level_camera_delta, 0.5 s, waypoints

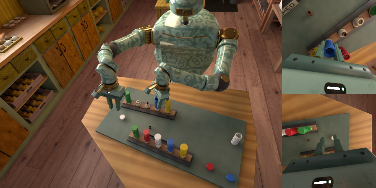R -193 630 504, -6 99 -16, -93 0 36, 28. L 12 725 584, -17 98 -7, -35 0 94, 27. Base. Camera 808, -8 74 67, 99 11 0

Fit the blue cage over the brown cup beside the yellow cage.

R500500500 L500504498500487500499 B500500500
